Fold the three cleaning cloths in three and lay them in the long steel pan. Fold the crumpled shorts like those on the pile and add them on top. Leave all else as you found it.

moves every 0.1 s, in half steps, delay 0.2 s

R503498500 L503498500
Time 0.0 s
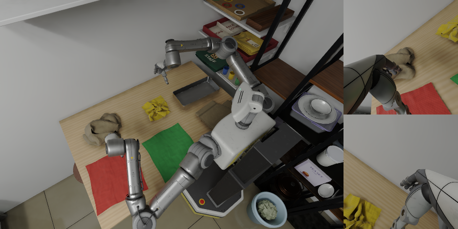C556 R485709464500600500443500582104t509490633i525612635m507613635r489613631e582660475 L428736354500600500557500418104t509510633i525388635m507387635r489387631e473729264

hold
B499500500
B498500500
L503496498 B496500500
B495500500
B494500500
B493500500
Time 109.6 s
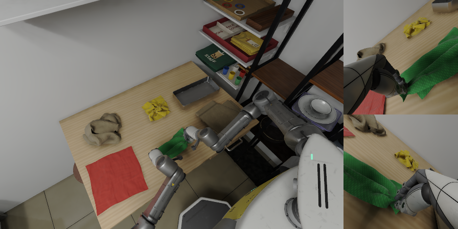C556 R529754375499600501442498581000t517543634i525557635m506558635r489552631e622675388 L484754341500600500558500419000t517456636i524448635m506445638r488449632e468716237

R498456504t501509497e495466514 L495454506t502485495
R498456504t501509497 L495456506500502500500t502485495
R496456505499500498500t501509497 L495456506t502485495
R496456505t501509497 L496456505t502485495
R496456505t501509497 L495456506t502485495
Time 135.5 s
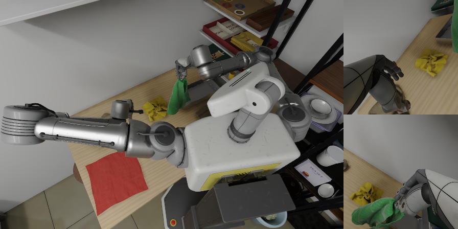C556 R515669424500600500451500587000t517543634i525557635m506557635r489552631e611641426 L446710391500600500516500401060t512488634i525411635m507412635r488411631e400609313

Rt501509497
Rt501509497
Rt501509497
Rt501509497
Rt501509497
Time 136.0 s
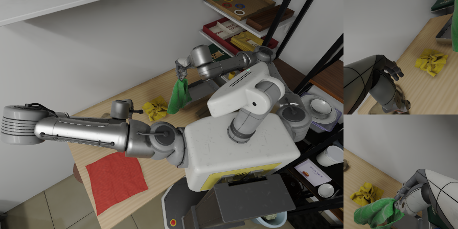C556 R515669424500600500451500587000t517543634i525557635m506557635r489552631e611641426 L446710391500600500516500401060t512488634i525411635m507412635r488411631e400609313

Rt501509497
Rt501509497
Rt501509497
Rt501509497
Rt501509497
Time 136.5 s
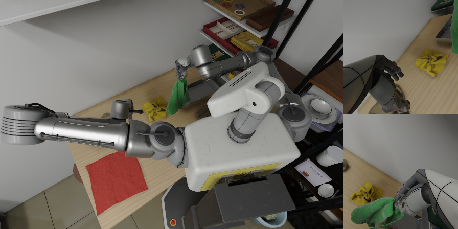C556 R515669424500600500451500587000t517543634i525557635m506557635r489552631e611641426 L446710391500600500516500401060t512488634i525411635m507412635r488411631e400609313

Rt501509497
Rt501509497
Rt501509497
Rt501509497
Rt501509497 Lt500499500i500501500m500501500r500501500
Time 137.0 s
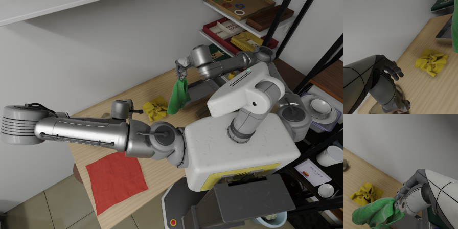C556 R515669424500600500451500587000t517543634i525557635m506557635r489552631e611641426 L446710391500600500516500401060t512488634i525411635m507412635r488411631e400609313

R504498502t501509497 L510496503500500497500t501495500i500505500m500504500r500505500
R506500508500502500500t501509497 L516496508501500492500t501492500i500508500m500508500r500508500
R506500515500504500500t501509497 L526496518501500487500t502490500i500510500m500510500r500510500e497508517
R509500518500506500500t501509497 L532496526503500483500t500498500i500501500m499500500r500505500
R509498523500506500500t501509497 L535496531503500480500i500501500m499500500r500501500
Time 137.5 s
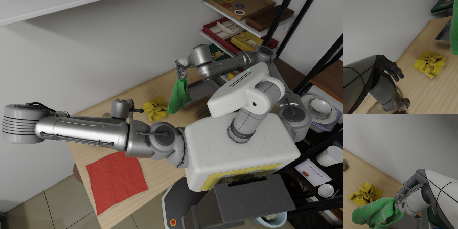C556 R515669425500600500451500587000t517543634i525557635m506557635r489552631e611641426 L448710392504600501516500401049t513482634i525417635m507417635r488417631e400609313

R510498527500508500500t501509497 L539494533505500479500t500499500i500502500m500502500r500502500e499514528
R510498527500508500500t501509497 L542494534505500476500t501496500i500505500e497518527
R512498526502508499500t501509497 L539494533505500476500t501495500i500503500m500504500e499518528
R512498526503508500500t501509497 L540494535505500476500i500502500m500501500
R510500527501508502500t501509497 L540494535505500476500t500501500
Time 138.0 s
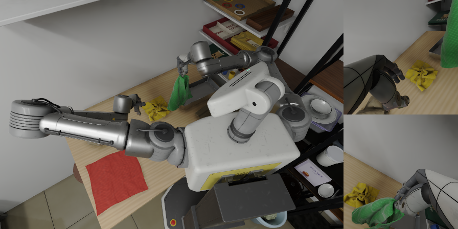C556 R517669432500600500457500590000t517543634i525557635m506557635r489552631e613641426 L458709401522597503516500401040t514478634i525423635m507422635r488423631e399612319

R509500526500508500500t501509497 L540496535505500476500t500499500
R509500526500508500500t501509497 L540496535503500478500i500499500
R509498526500508500500t501509497 L540496535503500478500i500499500m500501500
R512498526500508500500t501509497 L540494535505498476500
R512498526500508500500t501509497 L540494535506498478500
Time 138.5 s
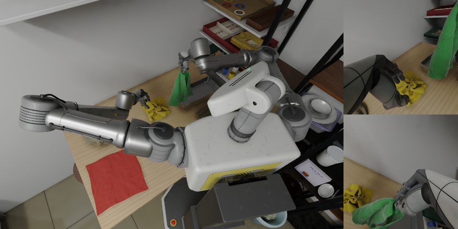C556 R519670439500600500464500593000t517543634i525557635m506557635r489552631e614641426 L469708411541591506515499401037t514476634i525423635m506422635r488423631e399616327

R512498526501506502500t501509497 L542496534506500478500
R510498527501506502500t501509497 L540496535505500476500
R510500527500508500500t501509497 L542496536505500476500
R509500526502508499500t501509497 L542496536503500478500
R509498526502508499500t501509497 L540498535503498478500
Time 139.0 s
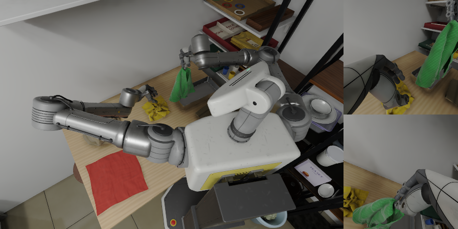C556 R521670447500600500470500595000t517543634i525557635m506557635r489552631e616641426 L479707421559580509516500401036t514475634i525423635m506423635r488423631e399626334

R510498527500508500500t501509497 L540498535505498476500
R512498526501508502500t501509497 L542496534505500476500
R511498524501508502500t501509497 L542496534505500476500e512582516
R509498526500508500500t501509497 L543498535505498476500e515588514
R509498526500508500500t501509497 L541498532505498479500e518588511
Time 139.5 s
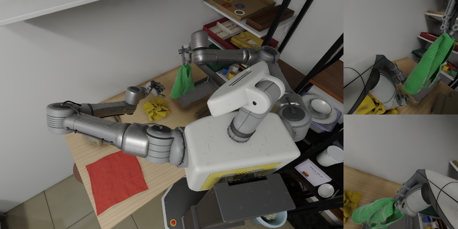C556 R522670454500600500476500597000t517543634i525557635m506557635r489552631e616641426 L489706430573568511516499401036t514475634i525423635m506423635r488423631e400642339

R509498523502506499500t501509497 L537498530505498479500
R509500518502506499500t501509497 L532498523504500482500
R507498512t501509497 L526498518503500488500
R505498506501502502500t501509497 L516496511502498493500
Rt501509497
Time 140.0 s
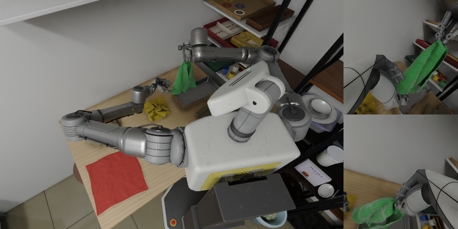C556 R524670461501600500483500598000t517543634i525557635m506557635r489552631e616641426 L500705439585551513516500401036t514475634i525423635m506423635r488423631e405661342

Rt501509497
Rt501509497
Rt501509497
Rt501509497
Rt501509497 L504500499
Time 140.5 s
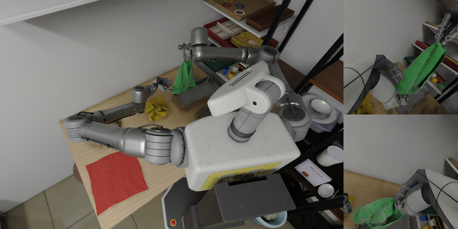C556 R524670461500600501483500599000t517543634i525557635m506557635r489552631e616641426 L501705440586550515517500401036t514475634i525423635m506423635r488423631e406665342

Rt501509497 L506500498
Rt501509497 L506498498
Rt501509497
R503498498t501509497
Rt501509497
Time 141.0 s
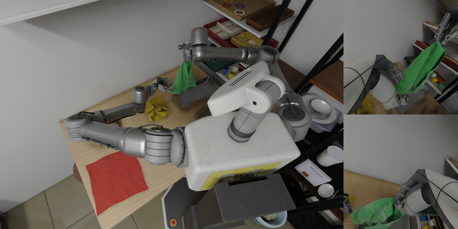C556 R524670462500600500483500599000t517543634i525557635m506557635r489552631e616641426 L501705440586550515517500401036t514475634i525423635m506423635r488423631e406665343

Rt501509497 L503498498
Rt501509497
Rt501509497
Rt501509497
Rt501509497
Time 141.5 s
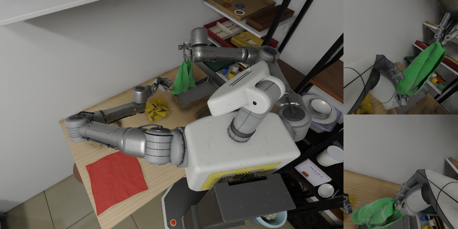C556 R524670462500600500483500599000t517543634i525557635m506557635r489552631e616641426 L501705440586550515517500401036t514475634i525423635m506423635r488423631e406665343

Rt501509497
Rt501509497
Rt501509497
Rt501509497
Rt501509497
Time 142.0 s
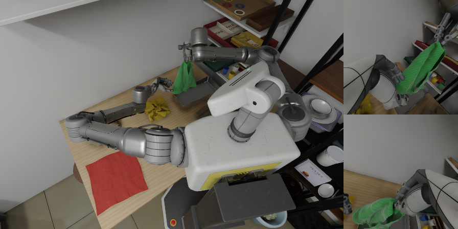C556 R524670462500600500483500599000t517543634i525557635m506557635r489552631e616641426 L501705440586550515517500401036t514475634i525423635m506423635r488423631e406665343

Rt501509497
Rt501509497
Rt501509497
Rt501509497
Rt501509497
Rt501509497
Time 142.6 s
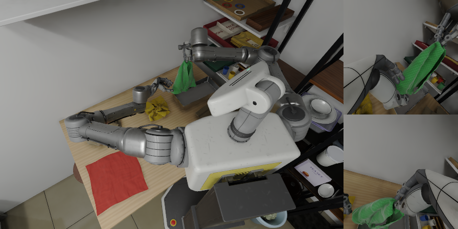C556 R524670462500600500483500599000t517543634i525557635m506557635r489552631e616641426 L501705440586550515517500401036t514475634i525423635m506423635r488423631e406665343

Rt501509497
Rt501509497
Rt501509497
Rt501509497
Rt501509497 Lt500498500i500502500m500502500r500502500
Rt501509497 L506502498500498497500t500499500i500501500m500499500r500504500
Rt501509497 L512504499500496497500t500495499i500503499m500501500
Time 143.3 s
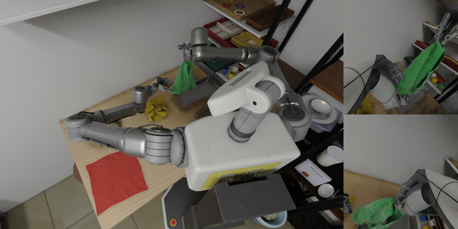C556 R524670462500600500483500599000t517543634i525557635m506557635r489552631e616641426 L501705440586550515517500401036t514475634i525423635m506423635r488423631e406665343

Rt501509497 L516510498501492494500t500499500i500501500m500501500r500501500
Rt501509497 L520510500501490492500m500500501r500501500
Rt501509497 L523514501503488490500t500496500i500502500m500501500
Rt501509497 L524512502503488490500t500499500i500501500m500501500
Rt501509497 L524514502503488490500t500499500
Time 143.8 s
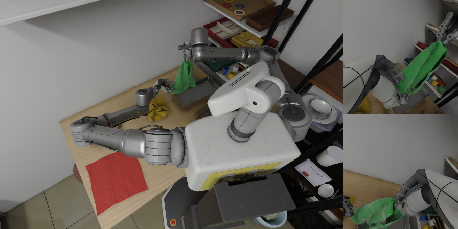C556 R524670462500600500483500599000t517543634i525557635m506557635r489552631e616641426 L504708441587545520522499403032t515473634i525425635m506424636r488427631e408672341

Rt501509497 L524512502504490492500t500496499i500503499m500503499
Rt501509497 L524512502502490493500t500501500i500499500m501500500
Rt501509497 L524512502501492494500t500497500i500502500m500501500
Rt501509497 L524512505502494496500t500493499i499503500m500502500
Rt501509497 L526510505t500491498i499505499
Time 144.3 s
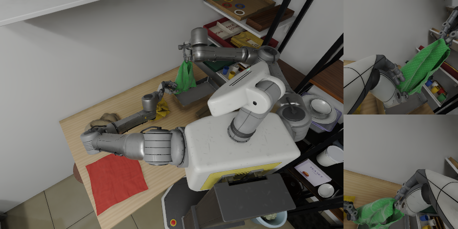C556 R524670462500600500483500599000t517543634i525557635m506557635r489552631e616641426 L510711442588538529532499405027t515470634i525427635m507426635r489427631e415687339

Rt501509497 L526510505502498499500t499504500i500499500m500501500
Rt501509497 L525508504m500499501
Rt501509497 L525510504
Rt501509497 L525508507i500499501m500499500
Rt501509497 L525508507t500501501
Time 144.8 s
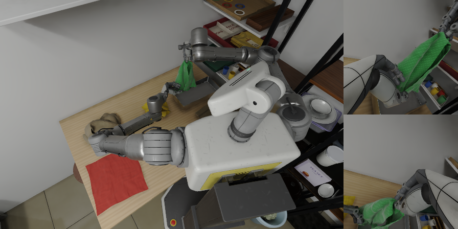C556 R524670462500600500483500599000t517543634i525557635m506557635r489552631e616641426 L516714444588536531534500406026t515470633i525428635m507428635r489427631e421695340

Rt501509497 L525508507
Rt501509497 L526508505
Rt501509497 L525508507
Rt501509497 L524506505e517506520
Rt501509497 L521504505
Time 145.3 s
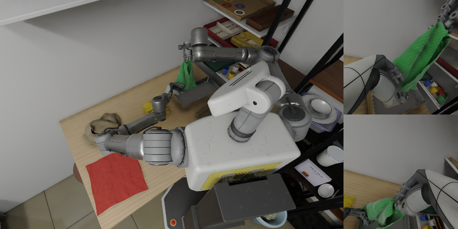C556 R524670462500600500483500599000t517543634i525557635m506557635r489552631e616641426 L522717446588536531534500406028t515471634i525428636m507427635r489427631e426699343

Rt501509497 L518504504
Rt501509497 L514502502
Rt501509497 L507500500
Rt501509497
Rt501509497
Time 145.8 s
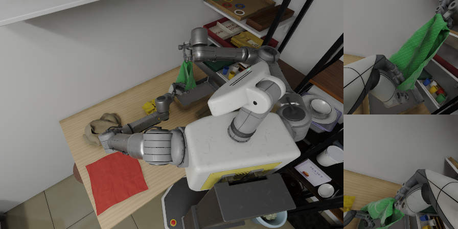C556 R524670462500600500483500599000t517543634i525557635m506557635r489552631e616641426 L526718448588536531534500406028t515471634i525428636m507427635r489427631e430701346

Rt501509497
Rt501509497
Rt501509497
Rt501509497
Rt501509497
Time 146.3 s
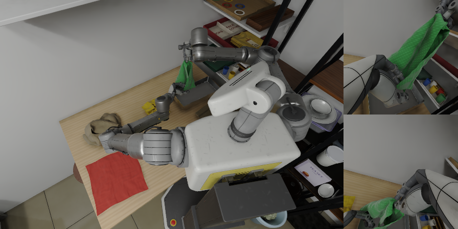C556 R524670462500600500483500599000t517543634i525557635m506557635r489552631e616641426 L526718448588536531534500406028t515471634i525428636m507427635r489427631e430701346

Rt501509497
Rt501509497
Rt501509497
Rt501509497
Rt501509497
Rt501509497
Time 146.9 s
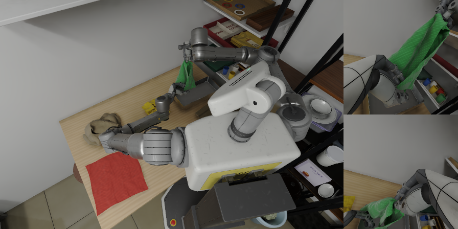C556 R524670462500600500483500599000t517543634i525557635m506557635r489552631e616641426 L526718448588536531534500406028t515471634i525428636m507427635r489427631e430701346

Rt501509497
Rt501509497
Rt501509497
Rt501509497
Rt501509497
Rt501509497 Lt501497500i500503500m500502500r500502500
Rt501509497 Lt501494500i500506500m500505500r500505500
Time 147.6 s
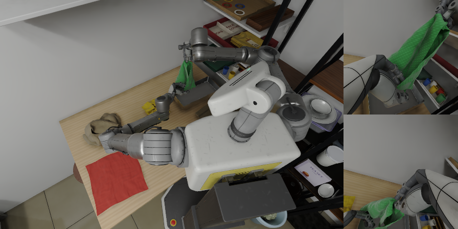C556 R524670462500600500483500599000t517543634i525557635m506557635r489552631e616641426 L526718448588536531534500406028t515471634i525428636m507427635r489427631e430701346

Rt501509497 Li500506500
Rt501509497 Lt501495500i500506500m500505500r500505500
Rt501509497 Lt501495500i500506500m500505500r500505500
Rt501509497 Lt501495500i500506500m500505500r500505500
Rt501509497 Lt501495500i500507500m500505500r500505500
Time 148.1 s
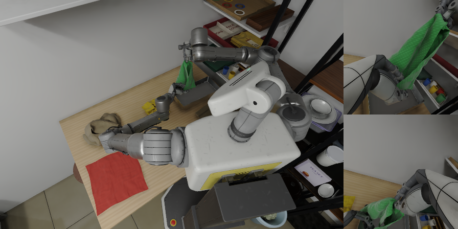C556 R524670462500600500483500599000t517543634i525557635m506557635r489552631e616641426 L526718448588536531534500406017t516465634i525434636m507432635r489432631e430701346

Rt501509497 Lt501495500i500507499m500505500r500505500
Rt501509497 Lt501495500i500507499m500505500r500505500
Rt501509497 Lt501495500i500506499m500505500r500505500
Rt501509497 Lt501495500i500505499m500505500r500505500
Rt501509497 Lt501493500m500505500r500505500
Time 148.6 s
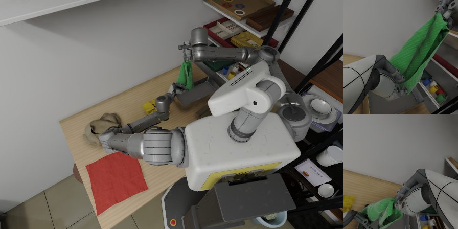C556 R524670462500600500483500599000t517543634i525557635m506557635r489552631e616641426 L526718448588536531534500406000t517458635i525444636m507441635r489441631e430701346

Rt501509497 Lt501492499m500506500r500505500
Rt501509497 Lt501492498i498504499m500502499
Rt501509497 Lt502486495i497508497m499505497
Rt501509497 Lt502480493i497512496m499506497
Rt501509497 Lt503479493m499506497
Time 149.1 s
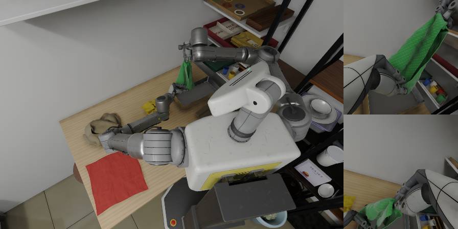C556 R524670462500600500483500599000t517543634i525557635m506557635r489552631e616641426 L526718448588536531534500406000t517457636i526445636m507444637r489448632e430701346

Rt501509497 Lt503479493
Rt501509497 Lt502480493m500505497
Rt501509497 Lt502481493
Rt501509497 Lt502481493
Rt501509497 Lt502481493
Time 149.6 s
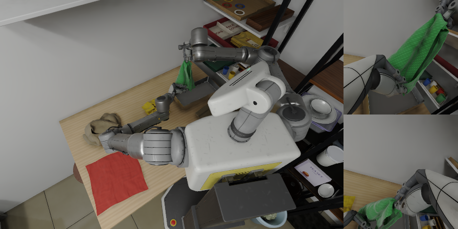C556 R524670462500600500483500599000t517543634i525557635m506557635r489552631e616641426 L526718448588536531534500406000t517455636i527445636m506445636r489448631e430701346

Rt501509497 Lt502481493
Rt501509497 Lt502481493
Rt501509497 Lt502481493
Rt501509497 Lt502481493
Rt501509497 Lt502481493
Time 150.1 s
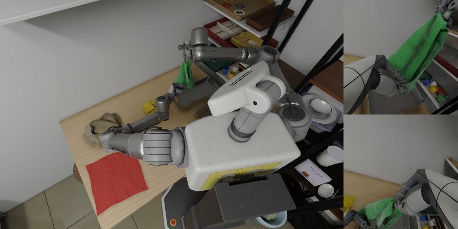C556 R524670462500600500483500599000t517543634i525557635m506557635r489552631e616641426 L526718448588536531534500406000t517455635i527445636m506445636r489448631e430701346

Rt501509497 Lt502481493
Rt501509497 Lt502481493
Rt501509497 Lt502481493
Rt501509497 L500496497t502481493
R505498496t501509497 L495494496500500503500t502481493
R507498492t501509497 L486492495498502507500t502481493
R512500489t501509497 L477488492497502510500t502481493
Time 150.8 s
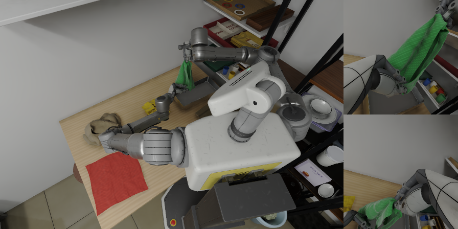C556 R524670462500600500483500599000t517543634i525557635m506557635r489552631e616641426 L526718447588537531534500406000t517455635i527445636m506445636r489448631e430701346

R515502487498500501500t501509497 L470484490496504511500t502481493
R517502485t501509497 L466482488495504514500t502481493
R518504484t501509497 L464480489495504516500t502481493
R518504484t501509497 L463478487494504519500t502482493
R517506485498500501500t501509497 L466476488494506519500t502482493e459410522
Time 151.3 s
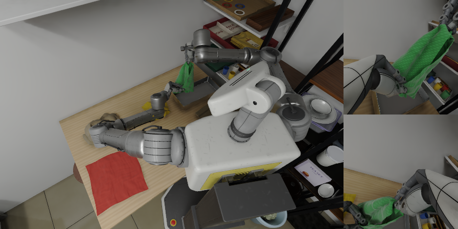C556 R527671459500600500483500599000t517543634i525557635m506557635r489552631e618642425 L518715445584546528531500405000t517455635i527445636m506445636r489448631e421690348

R517506485t501509497 L467476489493506518500t502482493e467412522
R517508485500500503500t501509497 L468476491495504516500t502482494e471416519
R515508487t501509497e518504497 L470474490496504518500t502482494e477420517
R515508487500500503500t501509497 L473474490494504519500t502482494
R515508487498500504500t501509497 L477474492494506519500t502482493
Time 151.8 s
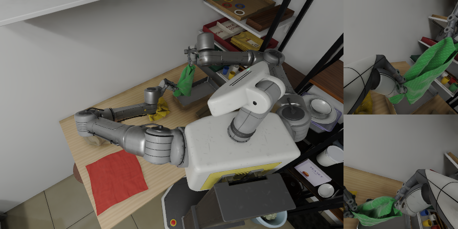C556 R531673456498600499483500599000t517543634i525557635m506557635r489552631e623644425 L509710443577560522528500404000t517455635i527445636m506445636r489448631e411669351

R512510486t501509497 L478472494496506518500t502482493
R512510489500502503500t501509497 L481472494496504518500t502482493
R512510489500502503500t501509497 L482472496496504518500t502482494
R512512489499500506500t501509497 L485472496494504519500t502482494
R512514489499500508500t501509497 L485470496494504519500t502482494
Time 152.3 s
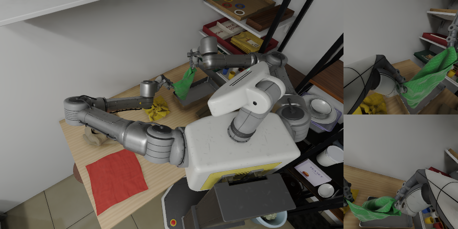C556 R533676453496600499484500599000t517543634i525557635m506557635r489552631e627646424 L502704441567572517524500403000t518455635i527445636m506445636r489448631e407650354

R511516487497500510500t501509497 L485468496495504521500t502482493
R511516487498500511500t501509497 L486466495495504521500t502482493
R512518489499500513500t501509497 L488464497495504521500t502482493
R512520489498500514500t501509497 L489464498495504521500t502482494
R512522489496500515500t501509497 L489464498495504521500t502483494e512436513
